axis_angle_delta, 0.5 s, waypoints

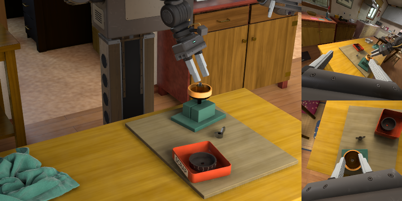R 517 -16 169, 41 23 -88, 48 -88 0, 40. L 489 330 304, 66 -69 -30, -69 -71 11, 110. Base. Camera 1750 -778 812, -80 38 -45, 43 90 0

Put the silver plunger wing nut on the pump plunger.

right position: 8.6 0.2 -2.9; rotation: -0.44 0.88 -0.18 14.1; gripper: 6.8
left position: 0.0 0.0 0.0
base: 0.0 0.0 0.0
